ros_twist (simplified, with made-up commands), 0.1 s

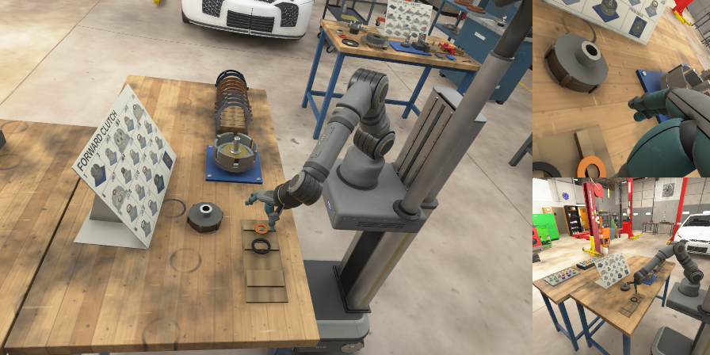R 418 225 957, -2 0 -100, 55 -83 -1, 81, tips 13 -7 104, 20 103 97, 3 102 103. Base. Camera 590 887 1660, -18 -75 -63, -98 9 17

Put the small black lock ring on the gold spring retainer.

twist: {linear: {x: -0.021, y: 0.082, z: -0.125}, angular: {x: -0.01, y: -0.05, z: -0.11}}
gripper: {position: 0.081}
thumb: {thumb_x: 0.000, thumb_y: 0.000, thumb_z: 0.000}
index: {index_x: 0.000, index_y: 0.000, index_z: 0.000}
middle: {middle_x: 0.000, middle_y: 0.000, middle_z: 0.000}
cmd_vel: {linear: {x: 0.000, y: 0.000}, angular: {z: 0.00}}
